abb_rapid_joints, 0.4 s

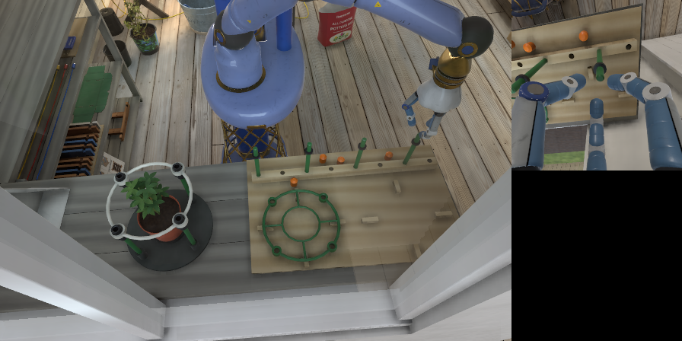R joints -39 41 26 70 -18 73 14, 389 449 201, 0 -1 -100, 63 77 -1, 30, tips 0 -23 147, 19 12 146, -20 11 146. Torso joints 578. Base. Camera 920 60 887, -54 -3 -84, 5 100 -7
MoveAbsJ [-39.0,41.5,25.9,70.1,-17.8,72.7,13.8], vmax, fine, tool0;
g_MoveTo 29.7;
Set_thumb [0.0,-23.3,146.7];
Set_index [19.4,11.7,146.3];
Set_middle [-19.7,11.2,146.4];
Set_torso [578.2];
Set_base [0.0,0.0,0.0];

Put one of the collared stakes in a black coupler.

MoveAbsJ [-39.2,42.2,25.6,70.5,-18.1,71.0,13.9], vmax, fine, tool0;
g_MoveTo 29.9;
Set_thumb [0.0,-23.5,146.8];
Set_index [19.7,11.9,146.4];
Set_middle [-20.0,11.2,146.5];
Set_base [0.1,-0.1,0.0];
